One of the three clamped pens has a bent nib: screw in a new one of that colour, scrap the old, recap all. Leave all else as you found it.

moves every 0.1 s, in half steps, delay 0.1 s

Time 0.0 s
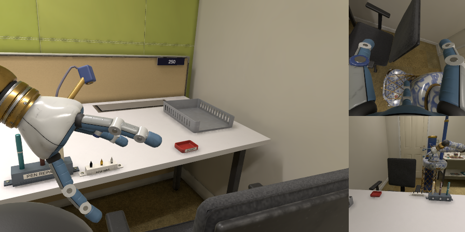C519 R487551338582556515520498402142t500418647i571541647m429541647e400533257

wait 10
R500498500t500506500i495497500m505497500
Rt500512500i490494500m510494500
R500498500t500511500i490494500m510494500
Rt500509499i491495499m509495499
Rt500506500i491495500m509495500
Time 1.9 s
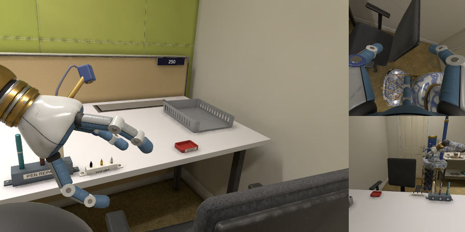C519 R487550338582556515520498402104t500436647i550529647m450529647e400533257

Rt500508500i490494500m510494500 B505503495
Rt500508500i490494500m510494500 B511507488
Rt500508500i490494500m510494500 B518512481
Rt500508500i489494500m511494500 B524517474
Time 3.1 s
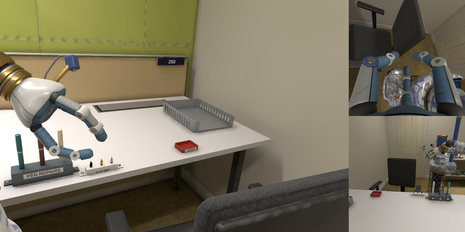C519 R470550357583556494494498400032t500474647i520511647m480511647e366533301

Rt500502500i501501500m499501500 B547530451
B544528453
B541527456
B538525460
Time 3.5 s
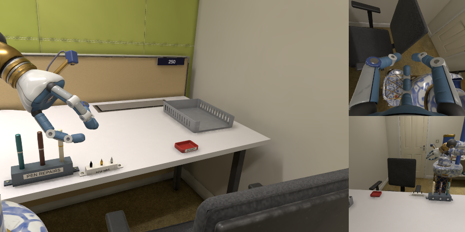C519 R461550371581556480477498403028t500478646i519511646m481511646e348533337

B534522464
B529519469
B523516476
B516511483
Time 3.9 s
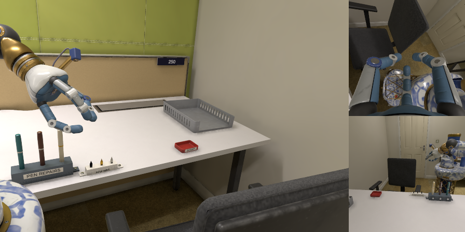C519 R458550380578556472468498405028t500478646i519511646m481511646e343533353

B509507489
hold
hold
hold
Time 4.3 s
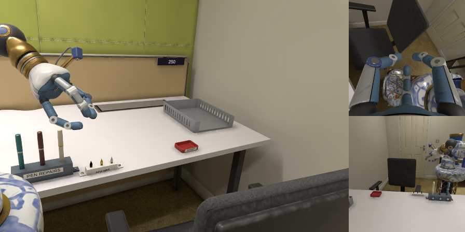C519 R457550384577556469465498406028t500478646i519511646m481511646e341533361

hold
hold
hold
R498500501498498501500
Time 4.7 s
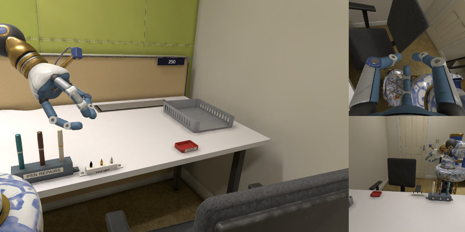C519 R457550383577556470465498406028t500478646i519511646m481511646e341533361

R497500504495494504500
R496500506491490509500
R495502509485486511500
R492504511483482515500
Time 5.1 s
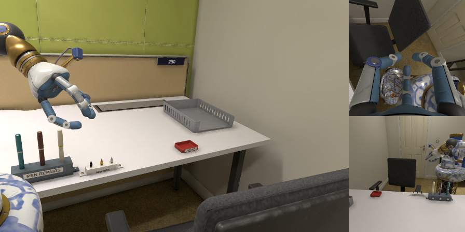C519 R456551385576558471472489405028t500478646i519511646m481511646e341528359

R489504514479478517500
R489502514479476517500
R490502516480474518500
R490504516480474518500
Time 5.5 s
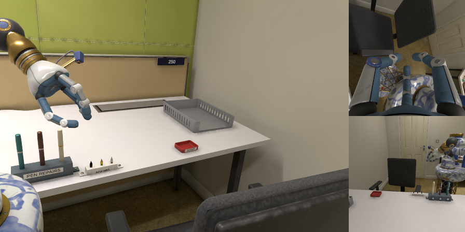C519 R453551387573563474489474404028t500478646i519511646m481511646e341521357

R489504514479474517500
R489502514479474517500
R489502514479472517500
R489504514481472516500
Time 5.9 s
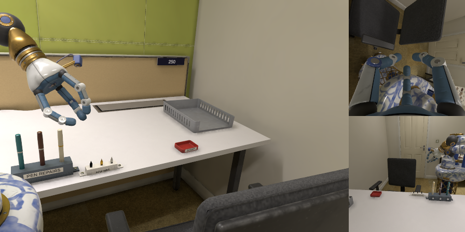C519 R450552391569569479516457411028t500478646i519511646m481511646e344508354

R489504514481472516500
R490504516481472516500
R490504516483470515500
R489504514483470515500
